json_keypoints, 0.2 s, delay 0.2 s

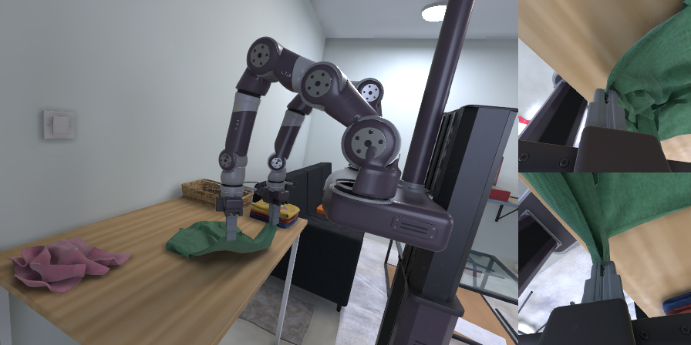R 326 -88 115, -11 -4 -99, 89 -45 -8, 3. L 377 150 129, -11 1 -99, 61 -79 -8, 2. Base. Camera 69 758 463, 37 -91 -19, -91 -40 14
{"right": {"points": [338.6, -83.9, 234.3, 315.7, -83.1, 115.9, 336.0, -93.5, 114.1]}, "left": {"points": [390.2, 148.0, 248.3, 383.6, 140.6, 128.2, 369.9, 158.4, 130.0]}, "base": [0.0, 0.0, 0.000]}

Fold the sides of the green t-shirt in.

{"right": {"points": [379.3, -99.5, 309.2, 364.3, -97.1, 189.6, 385.8, -105.5, 189.0]}, "left": {"points": [405.0, 145.9, 314.9, 411.6, 137.4, 194.9, 394.1, 152.8, 195.1]}, "base": [0.1, 0.0, 0.000]}
